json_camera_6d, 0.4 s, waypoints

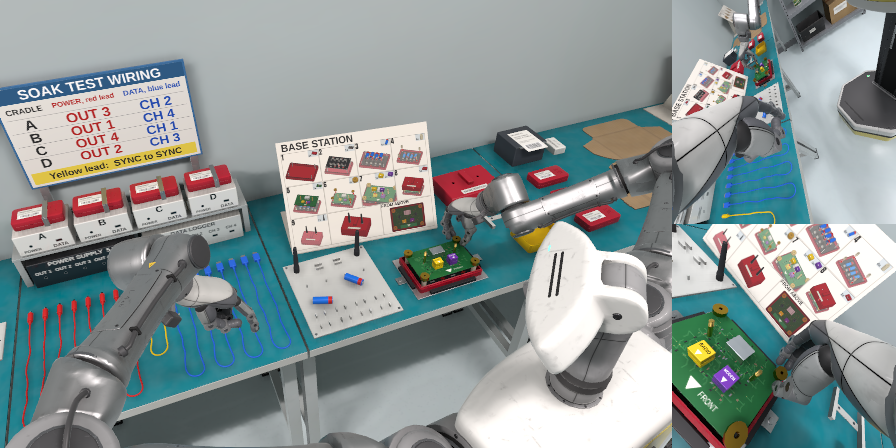R 322 36 1417, 2 77 64, -60 -50 63, 25, tips 15 30 134, 25 72 135, 7 71 135, -11 43 70. L -213 202 954, -11 81 58, -80 28 -53, 0, tips 27 -85 102, 31 -119 131, 6 -44 70, -11 -41 63. Base. Camera 998, -1 -76 -65
{"right": {"position": [0.322, 0.036, 1.417], "rotation": [-0.801, 0.395, -0.449, -0.598, -0.499, 0.627], "gripper": 0.025, "thumb": [0.015, 0.030, 0.134], "index": [0.025, 0.072, 0.135], "middle": [0.007, 0.071, 0.135], "ring": [-0.011, 0.043, 0.070]}, "left": {"position": [-0.213, 0.202, 0.954], "rotation": [0.592, 0.522, -0.614, -0.799, 0.277, -0.534], "gripper": 0.000, "thumb": [0.027, -0.085, 0.102], "index": [0.031, -0.119, 0.131], "middle": [0.006, -0.044, 0.070], "ring": [-0.011, -0.041, 0.063]}, "base": [0.000, 0.000, 0.000]}

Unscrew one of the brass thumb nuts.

{"right": {"position": [0.320, 0.035, 1.417], "rotation": [-0.965, -0.159, 0.209, 0.263, -0.625, 0.735], "gripper": 0.026, "thumb": [0.015, 0.030, 0.135], "index": [0.025, 0.072, 0.135], "middle": [0.007, 0.071, 0.135], "ring": [-0.011, 0.044, 0.071]}, "left": {"position": [-0.213, 0.202, 0.954], "rotation": [0.592, 0.522, -0.614, -0.799, 0.276, -0.535], "gripper": 0.000, "thumb": [0.027, -0.085, 0.103], "index": [0.031, -0.119, 0.131], "middle": [0.006, -0.043, 0.070], "ring": [-0.010, -0.040, 0.064]}, "base": [0.000, 0.000, 0.000]}
